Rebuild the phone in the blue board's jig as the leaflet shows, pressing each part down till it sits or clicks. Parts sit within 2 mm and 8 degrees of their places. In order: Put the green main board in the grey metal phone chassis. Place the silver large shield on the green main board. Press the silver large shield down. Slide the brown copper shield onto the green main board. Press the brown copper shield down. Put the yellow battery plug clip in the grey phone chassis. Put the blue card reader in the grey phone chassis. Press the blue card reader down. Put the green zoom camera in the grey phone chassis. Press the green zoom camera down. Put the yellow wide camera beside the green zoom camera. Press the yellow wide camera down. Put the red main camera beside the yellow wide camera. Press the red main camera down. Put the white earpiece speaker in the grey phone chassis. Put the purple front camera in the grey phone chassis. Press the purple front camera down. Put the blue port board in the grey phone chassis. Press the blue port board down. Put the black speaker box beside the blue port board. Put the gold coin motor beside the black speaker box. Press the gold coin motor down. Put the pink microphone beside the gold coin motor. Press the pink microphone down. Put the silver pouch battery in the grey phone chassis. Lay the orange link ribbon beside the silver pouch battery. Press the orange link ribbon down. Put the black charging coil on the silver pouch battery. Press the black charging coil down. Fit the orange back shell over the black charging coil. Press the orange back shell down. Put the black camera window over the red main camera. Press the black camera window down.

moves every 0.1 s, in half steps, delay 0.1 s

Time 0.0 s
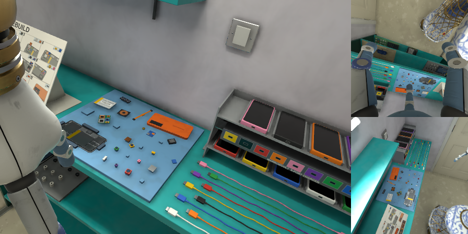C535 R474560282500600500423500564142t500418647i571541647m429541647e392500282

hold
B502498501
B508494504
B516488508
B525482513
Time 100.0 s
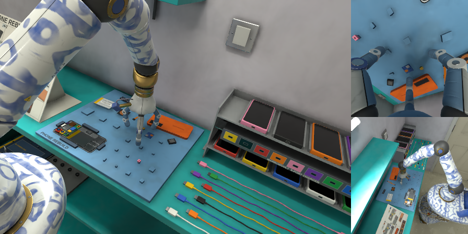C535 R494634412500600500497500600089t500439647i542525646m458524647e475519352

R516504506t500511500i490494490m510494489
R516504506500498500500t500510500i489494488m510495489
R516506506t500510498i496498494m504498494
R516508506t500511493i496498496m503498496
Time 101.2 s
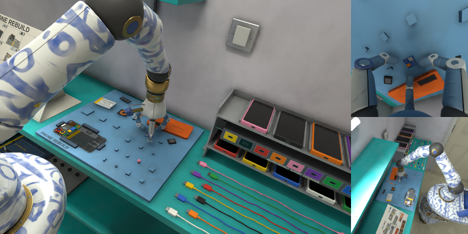C535 R503640416500600500496500600041t500469634i524514631m477514631e481526355

hold
hold
R499506498500498500500t500505500i497499500m503499500
R499514498t500506500i495498500m505498500
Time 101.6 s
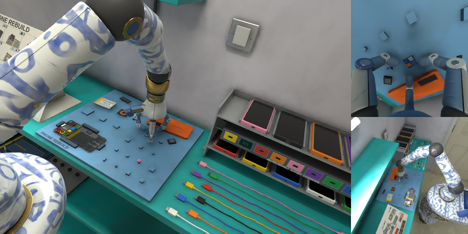C535 R503640416500600500496500600044t500470633i526515633m473515633e481526355

R500514500t500506500i495497500
R500510500t500504500i495497500m504497500
Rt500503500i495497500m504497500
Ri495497500m504497500
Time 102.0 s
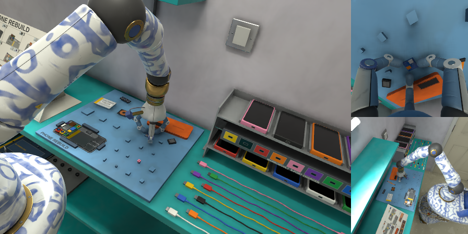C535 R503643415500600500495500600032t500477633i521512633m479512633e481528356

R500500500t500503500i495497500m505498500
Rt500503500i495497500m505498500
Rt500500499i498499498m502499498
R500500500t500501498i497498497m503498497
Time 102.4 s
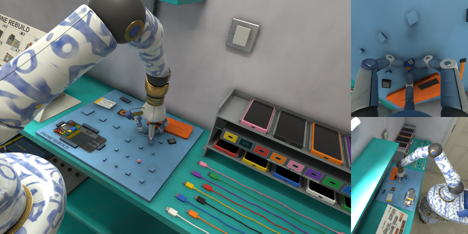C535 R503642416500600500495500600027t500478634i517510634m481511634e481527356

R500494500
R499486498500498500500
R492484496500490500500
R480488492500478500500e500490486
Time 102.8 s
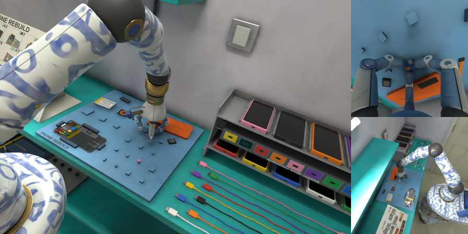C535 R503641415500600500493500600027t500477633i517510633m481511633e481526355

R459490486500458500500
R442490481500440500500
R431490476500428500500
R428492476498424501500
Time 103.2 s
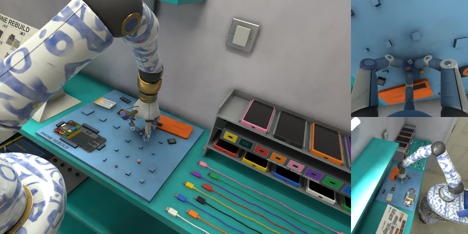C535 R493639412500600501461500592027t500477633i517510633m481511633e479522351

R427496474498424501500
R427498474500422500500
R428498476500424500500
R430498475498424501500
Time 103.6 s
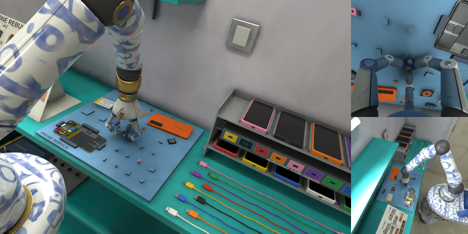C535 R478638407501600501417500556027t500477633i517510633m481511633e476517348

R431502476498426501500e499496491
R437504477498432501500e501498494
R450506483498448501500
R469506490501468502500
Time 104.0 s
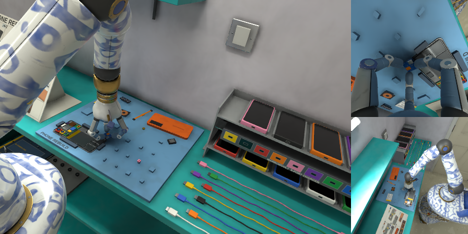C535 R464638402500600500400500508027t500477633i517510633m481511633e475516347

R485504496501486502500
hold
R500500500
hold
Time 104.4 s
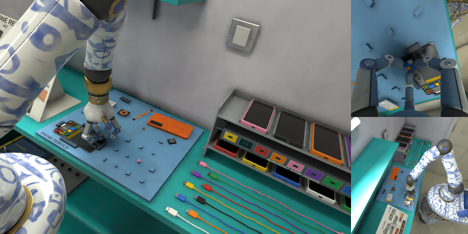C535 R461639402500600500400500498027t500477633i517510633m481511633e475517347

hold
R499506498i498499499m503498499
R499512498
R499512498
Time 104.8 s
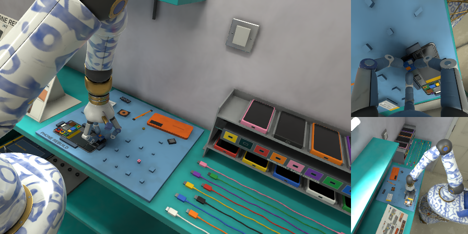C535 R461640401500600500400500498027t500477633i517510633m481511633e475517348

R500508500
hold
hold
hold
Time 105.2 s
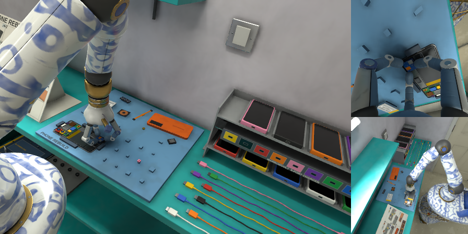C535 R461641401500600500400500498027t500477633i518510633m481511633e475518349

Rt500501499i499499499m501499499
Rt500499500i499500500m501500500
Ri501501500m499501500
Rt500498500i502501500m498501500
Rt500497500i503502500m497502500
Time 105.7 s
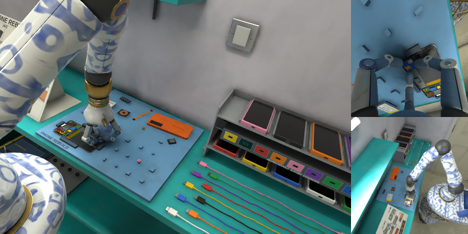C535 R461641401500600500400500498029t500476633i518510633m480511633e475518349

Rt500498500
Rm498501500
Rm498501500
R500496500
R500490500m499500500
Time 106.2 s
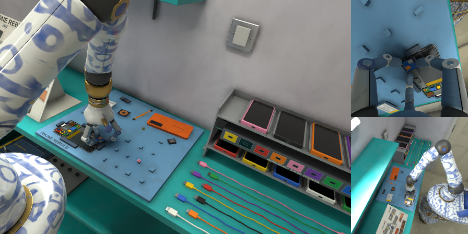C535 R461641401500600500400500498034t500474633i520512633m478512633e475517349

R499488498t500501500i502501500
R501492497m501500500
Ri501501500
hold
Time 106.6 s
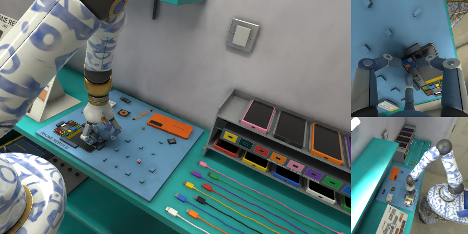C535 R461640401500600500400500498035t500475633i522512633m477513633e475517347

hold
R498502501t500505500i495497500m504497500
hold
R498502501m504497500
Rt500503500i495497500m505498500
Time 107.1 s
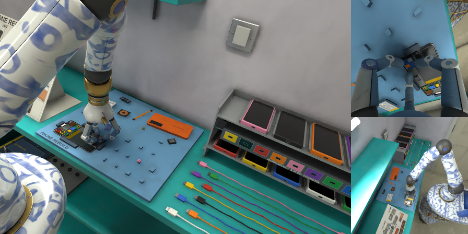C535 R461640401500600500400500498025t500479633i517510633m481510633e475517348

R498502501t500503500i495497500m505498500
R498502501t500503500i495497500m505498500
R498502501t500504500i495497500m505497500
R498502501t500504500i495497500m505497500
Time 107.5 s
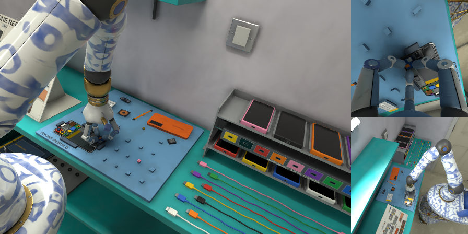C535 R460640401500600500400500498015t500483633i512507633m487508633e475517349

Rt500504500i495497500m505497500
R500502500t500504500i495497500m505497500
R500502500t500505500i495497500m505497500
R499504498t500505500i496497500m505497500
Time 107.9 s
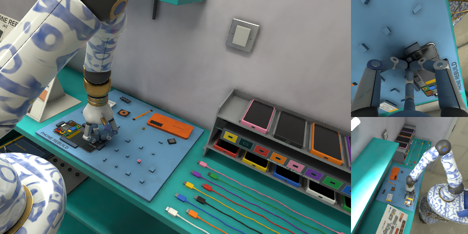C535 R460641402500600500400500498003t500488633i507504633m492504633e475517349

R500506500t500505500i497498499
R500508500t500505500
Rt500504499m502499498
R500506500t500503498i494498497m505498497
R500498500m505497497
R500490500
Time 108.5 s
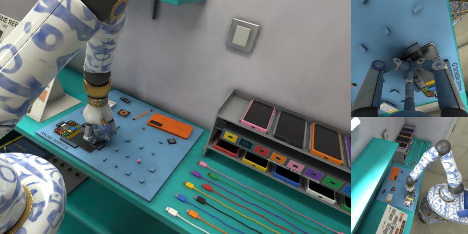C535 R460641401500600500400500498000t500492633i506503634m493504634e475517349

R500490500
R499494498
hold
hold
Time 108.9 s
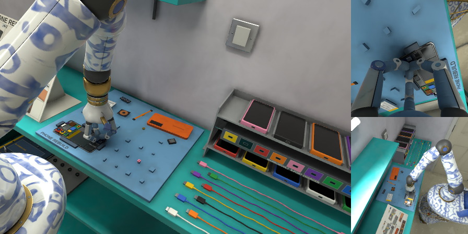C535 R460640401500600500400500498000t500492633i506503634m493504634e475517348

R514496503t500502498
R532492505500502500500t500497499i501501498m500501498
R563490508500506500500t500487501i511507499m489507499
R588490513500508500500t500481500i518511499m482511499
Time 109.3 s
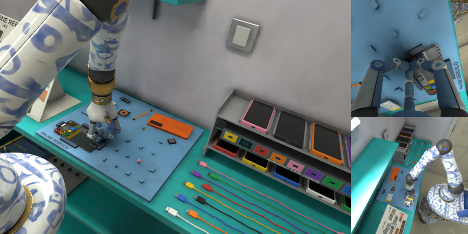C535 R467639402500600500400500500004t500488633i508504633m492505633e477518346

R601492514500508500500t500483500i517511500m483510500
R608494514499508498500
R608498514499510498500e542534484
R609498516500510500500i502501500
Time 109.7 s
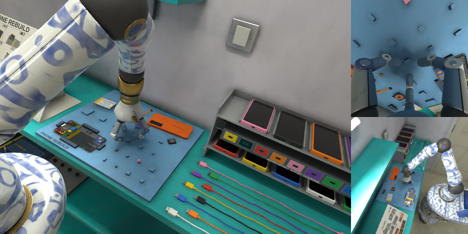C535 R489637405499600500400499506041t500471633i524515633m475514633e486524342

R609500516502510499500
R608500514501508497500
R605504514501508497500
R598506514501508497500
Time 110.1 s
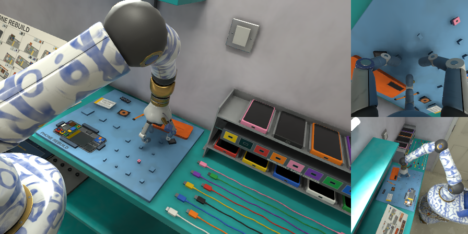C535 R512638408499600500401499513042t500471633i525515633m475515633e493532341

R574508510501506497500
R546506508499504498500
R521504505
hold
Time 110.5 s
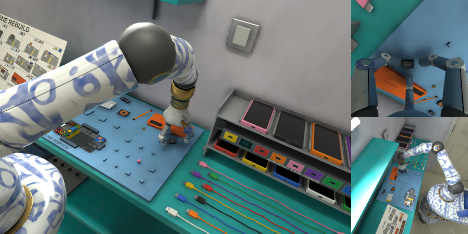C535 R523639409499600499401500516042t500471633i525515633m475515633e496538343

R500500500502500499500
hold
hold
R498506501t500504500i497498500m503498500
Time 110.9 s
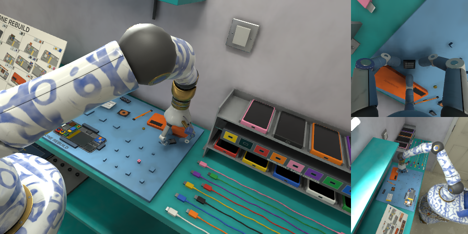C535 R523639409500600500401500516042t500471633i525515633m475515633e496538343

R500514500t500506500i495497500m505497500
R500514500t500506500
R500510500t500504500i495497500m505497500
Rt500503500i495497500m505497500
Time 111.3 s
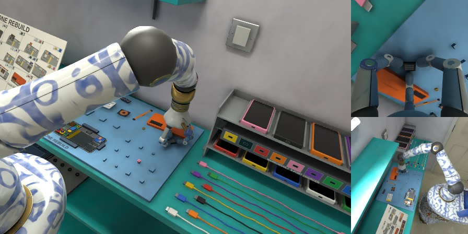C535 R523642409500600500401500516030t500477633i520512633m480512633e497539343

Rt500503500i495497500m505497500
Rt500503500i495497500m505497500
Rt500499499i499499499m501499499
Rt500501498i497498497m503498497
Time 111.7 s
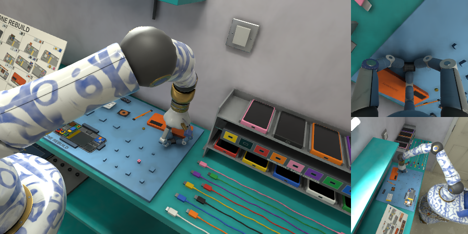C535 R523642409500600500401500516024t500478633i517510634m483510634e497539343

hold
R500492500i498499499m502499499
R497482499m502499499
R484482494500506500500
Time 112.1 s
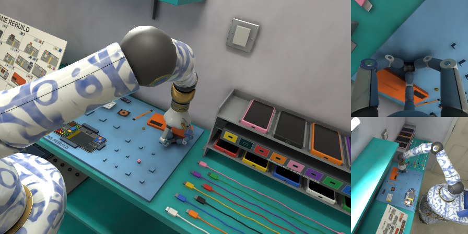C535 R523640410500600500401500516025t500478632i517510633m483510632e497538343

R466486489500512500500
R434488481500524500500
R406488471500534500500e462442487
R387490465500540500500
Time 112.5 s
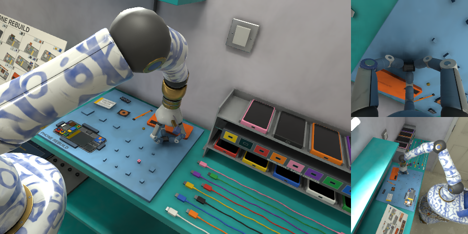C535 R510638406501600500405501532025t500478632i517510633m483510632e491529341

R385494464499542503500
R380496465499544503500
R382498464498544501500
R379500463498544501500
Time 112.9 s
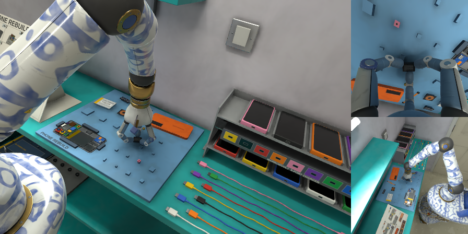C535 R486637398501600500420501559025t500478632i517510633m483510632e478516341

R381500467499542503500
R386502466499542503500
R392506469499540503500i498498498m502498499
R418510475499530503500
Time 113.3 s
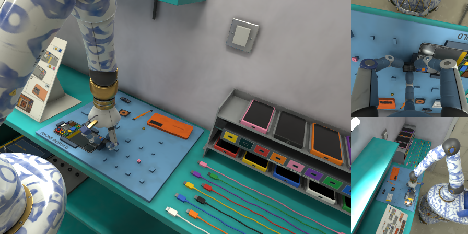C535 R462637392501600500441500581025t500478632i517510633m483510632e463508344

R448510484499518503500
R476506492
R492502498500502500500
R498500501500500500500
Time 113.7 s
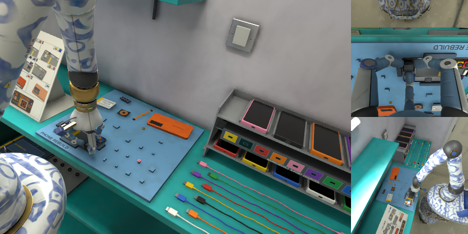C535 R455638390500600500448500585025t500478632i517510632m483510633e459507346

hold
hold
R500506500
R499510503500502500500i499497499
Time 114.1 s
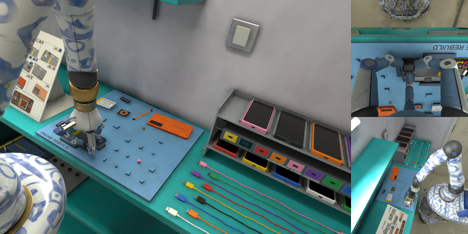C535 R455639390500600500448500585025t500478632i517510632m483510633e459507347

R499510503
R498508501
hold
hold
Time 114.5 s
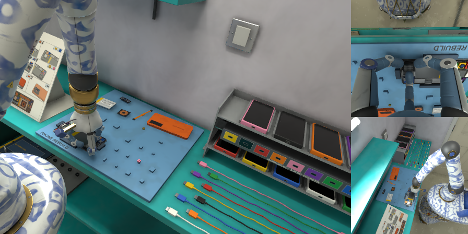C535 R454641390500600500449500586025t500478632i517508632m483510633e459508348

hold
Rt500501499i499500499m501499499
Rt500499500i500499500m500499500
Ri501500500m499501500
Rt500498500i502501500m498501500
Rt500497500i504503500m496503500
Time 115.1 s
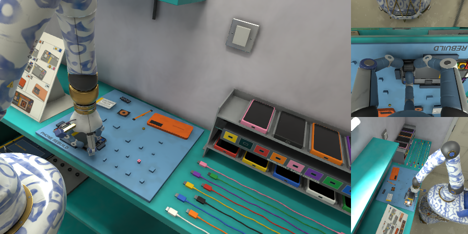C535 R454641390500600500449500586025t500477632i518508632m483510633e459508348

Rt500499500i503503500
Ri502503500
hold
R500496500
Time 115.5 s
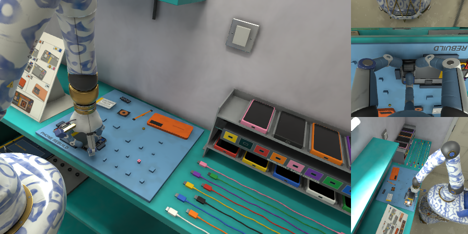C535 R454641390500600500449500586032t500475632i521511632m479512633e459508348

R500490500
R500490500
R500494500
hold
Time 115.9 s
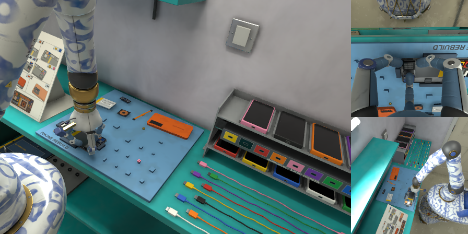C535 R454639390500600500449500586033t500475632i521512632m479512633e459507347

hold
R501500502t500504500i498499500m503499500
R502502503t500509500i493496500m508496500
Rt500512500i490494500m511494500
Rt500510500i490494500m510494500
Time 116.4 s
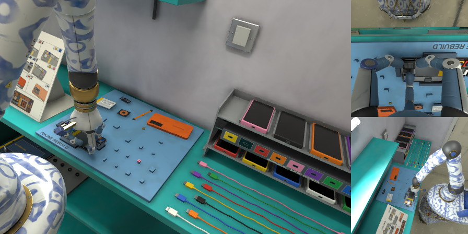C535 R455639391500600500449500586023t500481632i518510633m483510633e459507347

R503500501t500504497i493496495m508495495
Rt500499500i499499500m502499499
R503500501t500499500i498499500m502499499
R501500502t500509495i488493492m512493491
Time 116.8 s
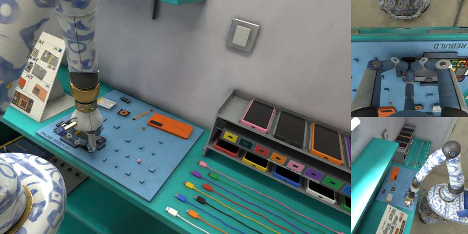C535 R455639391500600500449500586007t500487631i510506631m491505631e460507347

R501502502t500501501i500500501m500500501
R500504500t500503499i496498498m503498499
R500506500t500504498i493497496m506497496
R500506500t500500501i501502502m497502502
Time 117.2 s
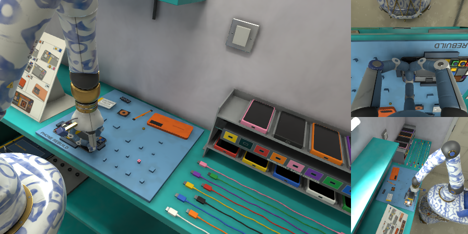C535 R455640391500600500449500586001t500490631i507504631m494503630e460508348

R500504500t500499502
Rm497502503
R500492500
R500486500t500498502i502501502
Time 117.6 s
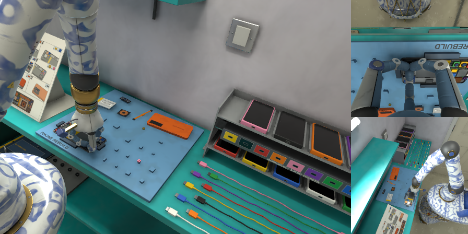C535 R455641391500600500449500586003t500490632i508505632m492505632e460508348

R500488500t500499501i501500501
hold
hold
hold
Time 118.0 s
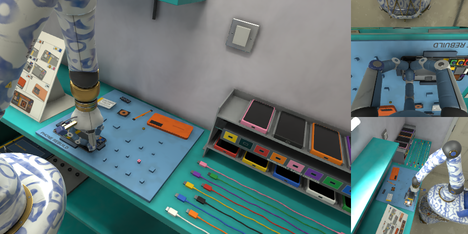C535 R455639391500600500449500586005t500489633i509505633m491505633e459507347

R509496506500510500500t500495500i505503500m495503500
R521492517500524500500t500491500i508505500m492505500
R542492534500544500500e519510507
R556494547500562500500
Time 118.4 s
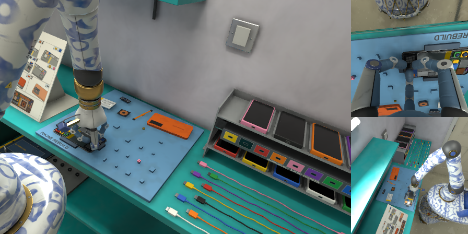C535 R460638394500600500464500593019t500482633i515509633m485509633e461508347

R567496556500572500500i502501500
R568496558500576500500
R570498557500578500500
R572500557500578500500
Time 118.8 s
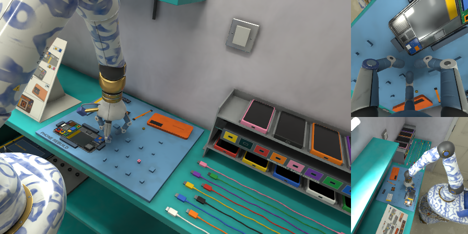C535 R474637406499600500518500598023t500480633i517510633m483510633e465513353

R571502559501578497500
R571502559501576497500
R567504556502574499500
R565508553502570499500
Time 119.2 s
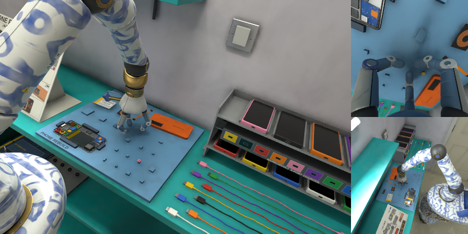C535 R489638418499600499567501574023t500480633i517510633m483510633e469520361

R548508540502554499500
R529508526501534497500e511522517
R512504511e506510506
R504502502502504499500
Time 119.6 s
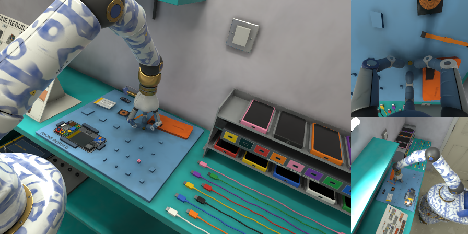C535 R496639424500600499585500552023t500480633i517510633m483510633e471526366

hold
hold
R500508500t500504500i497498500m503498500
R500514500t500506500i495497500m505497500
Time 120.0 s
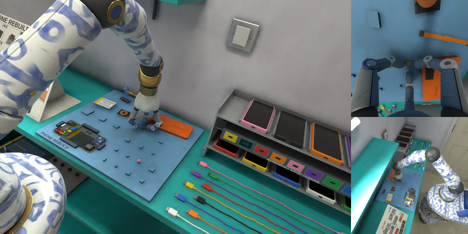C535 R496640424500600500585500552022t500481633i517510633m483510633e471526366

R500514500
R500510500t500505500i495497500m505497500
Rt500504500i495497500m505497500
R500502500t500504500i495497500m505497500
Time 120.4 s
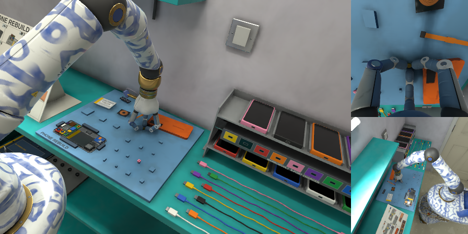C535 R496642424500600500585500552009t500488633i511506633m489506633e471527367

Rt500505500i495497500m505497500
Rt500503500i497498500m502498500
Rt500502498i497498497m503498497
R500500500t500502497m504498496
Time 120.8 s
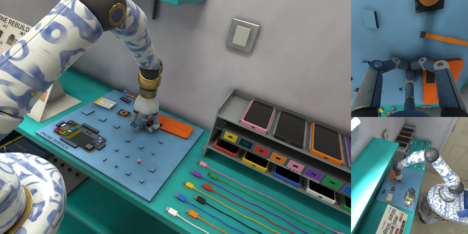C535 R496642424500600500585500552004t500489634i509505634m491505634e471527366

R500492500
R499484498500498500500m503498497
R491484494500490500500
R481486486500478500500
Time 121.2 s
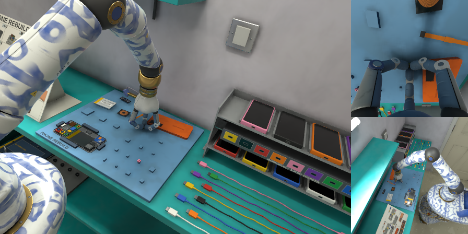C535 R495640424500600500584500555005t500489633i509505633m491505633e471525365

R461490474500456500500
R444490460500438500500
R434492453498428501500
R433492451498424501500
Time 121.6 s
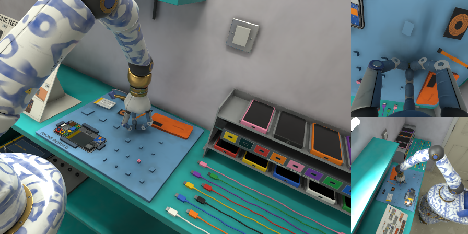C535 R485638416500600500556499583005t500489633i509505633m491505633e468519360

R433494451498422501500
R432496452498422501500
R432498452498422501500
R432500452500422500500
